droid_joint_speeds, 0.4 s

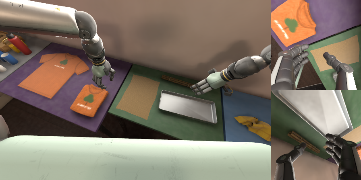R joints 38 75 -33 110 -82 2 -8, 473 -368 138, 16 32 -93, -60 78 16, 55, tips 0 -37 145, 23 36 147, 0 36 147, -23 36 147. L joints 117 35 -120 116 -69 14 -58, 471 175 182, -1 1 -100, 70 -71 -1, 41, tips 0 30 145, 23 -28 147, 0 -28 146, -23 -28 146. Torso joints 747. Base. Camera 123 0 659, 53 2 -85, 3 -100 0

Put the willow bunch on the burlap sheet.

[1.17, -0.31, -1.29, -0.36, -0.04, 0.01, -0.24, 0.56, 0.000, 0.000, 0.000, 0.000, 0.000, 0.000, 0.000, 0.000, 0.000, 0.000, 0.000, 0.000, -0.09, 0.03, -0.01, 0.09, 0.03, -0.14, 0.37, 0.67, 0.000, 0.000, 0.000, 0.000, 0.000, 0.000, 0.000, 0.000, 0.000, 0.000, 0.000, 0.000, 0.003, 0.000, 0.000, 0.000]
